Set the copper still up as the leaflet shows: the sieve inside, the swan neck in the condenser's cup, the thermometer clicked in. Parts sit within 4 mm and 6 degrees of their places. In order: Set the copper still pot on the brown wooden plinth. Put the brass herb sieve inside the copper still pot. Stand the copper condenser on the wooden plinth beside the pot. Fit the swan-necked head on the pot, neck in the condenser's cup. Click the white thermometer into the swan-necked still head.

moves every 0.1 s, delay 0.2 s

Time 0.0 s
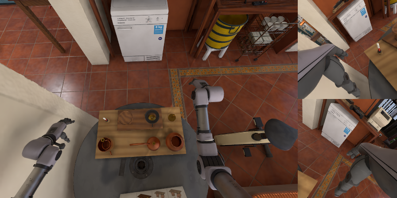C569 R571685336500600500495500600096t515488623i526605624m505606625r484606622l460602603e563647232 L380696276500600500505500400096t515512623i526395624m505394625r484394622l460398603e384619175

hold
L503500500
L507500501
L514500501
L521500501
L526500501
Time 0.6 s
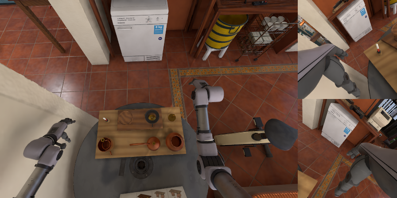C569 R571685336500600500495500600096t515488623i526605624m505606625r484606622l460602603e563647232 L381696276500600500505500400096t515512623i526395624m505394625r484394622l460398603e385620175

L526500501
L521500501
L514500501
L507500501
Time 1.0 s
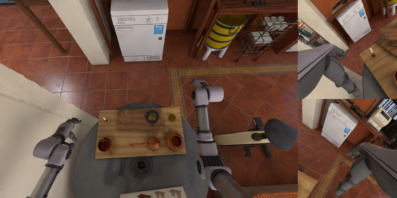C569 R571685336500600500495500600096t515488623i526605624m505606625r484606622l460602603e563647232 L393696276500600500505500400096t515512623i526395624m505394625r484394622l460398603e395628173

L503500500
hold
hold
L500500500
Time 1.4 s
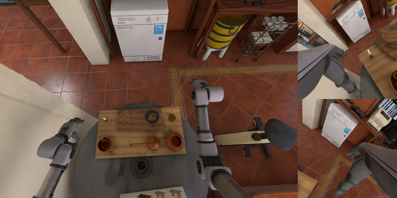C569 R571685336500600500495500600096t515488623i526605624m505606625r484606622l460602603e563647232 L394696276500600500505500400096t515512623i526395624m505394625r484394622l460398603e397630173

B502500498
B506502492
B512503483
B518505473
B524506465
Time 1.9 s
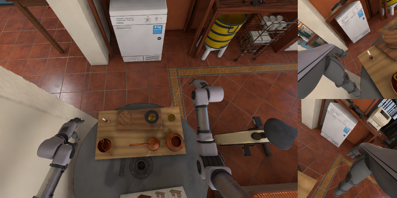C569 R571685336500600500496500600096t515488623i526605624m505606625r484606622l460602603e563647232 L395696277500600500504500400096t515512623i526395624m505394625r484394622l460398603e397630173

B530507457
B535508450
B541509442
B545510435
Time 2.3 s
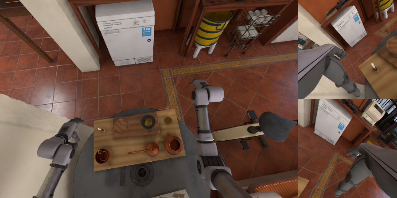C569 R573689340500600500498500600096t515488623i526605624m505606625r484606622l460602603e563652237 L396701286500600500502500400096t515512623i526395624m505394625r484394622l460398603e396634182

B549510431
B552511426
B555511421
B557511418
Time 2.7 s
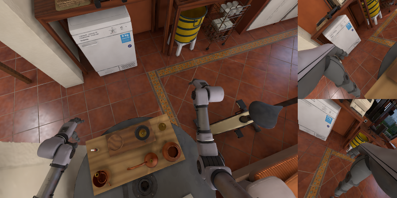C569 R572685335500600500498500600096t515488623i526605624m505606625r484606622l460602603e562647231 L394696281500600500502500400096t515512623i526395624m505394625r484394622l460398603e396630172

B559511416
B561512414
B560512414
B560512415
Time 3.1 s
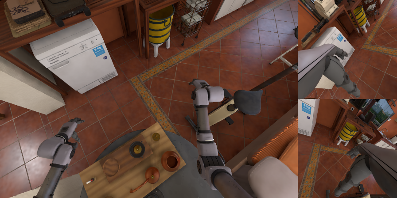C569 R576686336500600500501500600096t515488623i526605624m505606625r484606622l460602603e562649233 L396698287500600500499500400096t515512623i526395624m505394625r484394622l460398603e394632184

B558511418
B557511419
B554511422
B550510428
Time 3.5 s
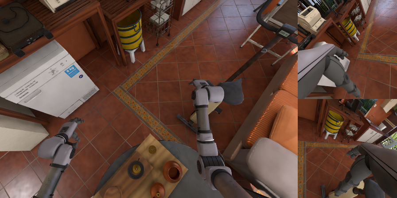C568 R578688340500600500502500600096t515488623i526605624m505606625r484606622l460602603e564651237 L399699293500600500498500400096t515512623i526395624m505394625r484394622l460398603e395633189

B548510431
B545509436
B539509444
B534508452
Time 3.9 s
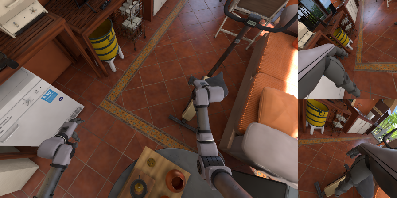C569 R578685331500600500500500600096t515488623i526605624m505606625r484606622l460602603e566648228 L399697281500600500500500400096t515512623i526395624m505394625r484394622l460398603e397630177

B529507458
B523505466
B517504475
B512503483
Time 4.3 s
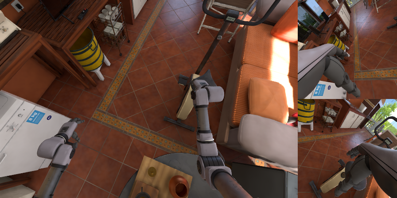C568 R575688339500600500497500600096t515488623i526605624m505606625r484606622l460602603e565651236 L397699283500600500503500400096t515512623i526395624m505394625r484394622l460398603e399633179

B505502492
B500503495
B496506491
B493512481
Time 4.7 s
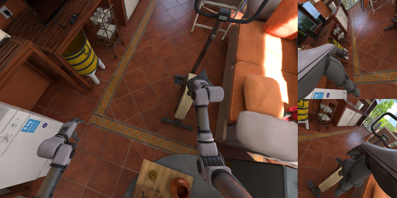C568 R570688338500600500494500600096t515488623i526605624m505606625r484606622l460602603e564651234 L395699276500600500506500400096t515512623i526395624m505394625r484394622l460398603e399633172

B490518471
B487524463
B484529455
B482534448
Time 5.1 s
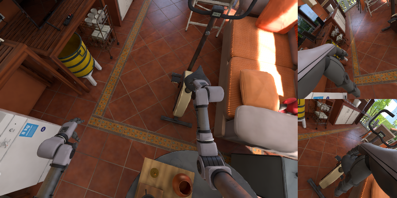C568 R574688335500600500498500600096t515488623i526605624m505606625r484606622l460602603e563651231 L396699280500600500502500400096t515512623i526395624m505394625r484394622l460398603e396633176

B480539440
B478542435
B476546429
B475549425
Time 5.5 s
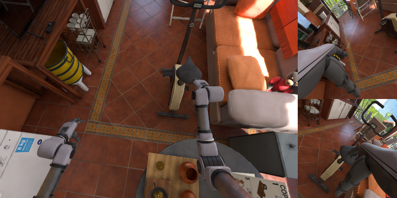C569 R578683333500600500498500600096t515488623i526605624m505606625r484606622l460602603e567646230 L400695279500600500502500400096t515512623i526395624m505394625r484394622l460398603e400628176

B474552420
B473553418
B472555416
B472556415
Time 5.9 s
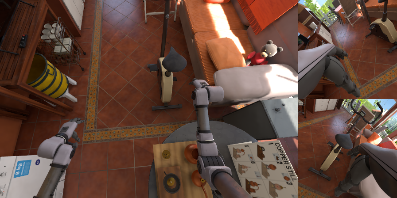C568 R573686334500600500497500600096t515488623i526605624m505606625r484606622l460602603e565649235 L396698279500600500502500400096t515512623i526395624m505394625r484394622l460398603e400631174

B472556415
B473555416
B473554417
B473552419
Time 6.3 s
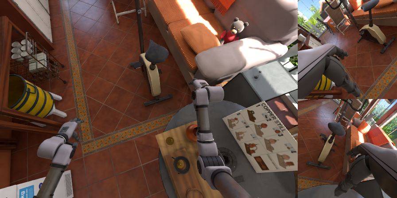C569 R573685328500600500501500600096t515488623i526605624m505606625r484606622l460602603e559648225 L393697279500600500499500400096t515512623i526395624m505394625r484394622l460398603e391630175

B474549424
B476547428
B478544433
B480538441
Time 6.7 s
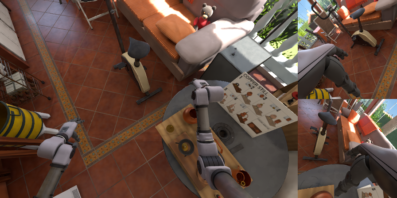C569 R570691331500600500497500600096t515488623i526605624m505606625r484606622l460602603e563654231 L394703274500600500503500400096t515512623i526395624m505394625r484394622l460398603e398636169

B482534447
B484529454
B486524462
B489518471
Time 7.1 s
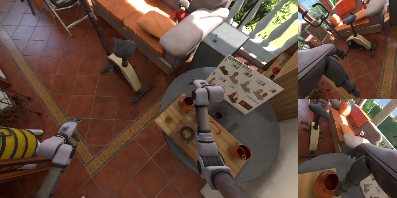C569 R573688330500600500499500600096t515488623i526605624m505606625r484606622l460602603e562651227 L394700277500600500501500400096t515512623i526395624m505394625r484394622l460398603e394633174

B493513479
B496507489
hold
hold
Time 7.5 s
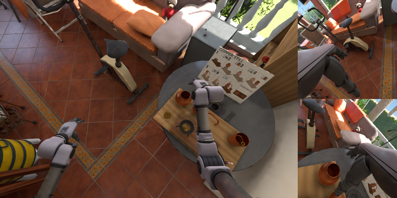C569 R571688333500600500496500600096t515488623i526605624m505606625r484606622l460602603e564650230 L395699274500600500504500400096t515512623i526395624m505394625r484394622l460398603e398633170

hold
hold
hold
R500506502
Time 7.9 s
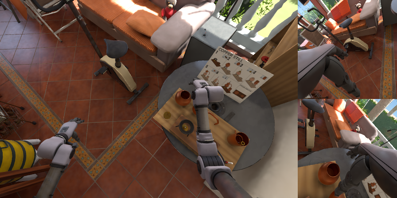C569 R571688333500600500495500600096t515488623i526605624m505606625r484606622l460602603e564650230 L395699274500600500505500400096t515512623i526395624m505394625r484394622l460398603e398633170

R499513504
R498522507
R498530510
R498538513
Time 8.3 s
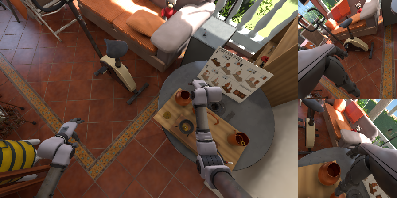C569 R571691334500600500495500600096t515488623i526605624m505606625r484606622l460602603e563650230 L395699274500600500505500400096t515512623i526395624m505394625r484394622l460398603e398633170

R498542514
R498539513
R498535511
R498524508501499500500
